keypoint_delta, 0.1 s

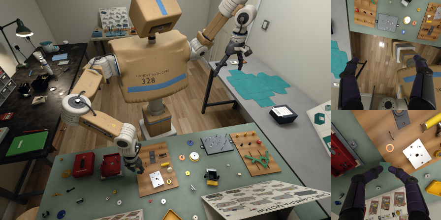R -159 801 346, 0 100 0, 94 0 -34, 11, tips 0 -14 146, 0 13 147. L 299 410 667, 0 100 0, -92 0 -40, 126, tips 0 75 146, 0 -74 147. Base. Camera 888, -1 71 70, 100 1 0

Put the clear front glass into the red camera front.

R448487525510500502484501498t500507497i500489496 L499500500500500500500499500 B500500500
